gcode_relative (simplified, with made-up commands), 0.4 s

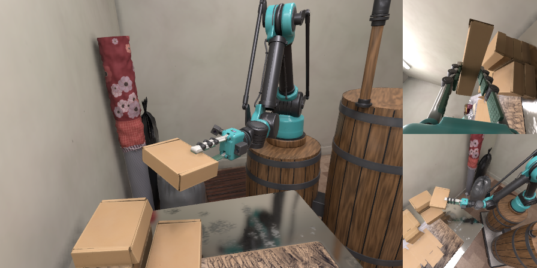R 191 726 238, 18 98 7, 13 5 -99, 37. Camera -180 1179 535, 57 -73 -37, -80 -59 -7

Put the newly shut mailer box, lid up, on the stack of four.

G91 G1 X-5.5 Y93.3 Z-9.0 A0.8 B3.8 C-13.9 S35.0
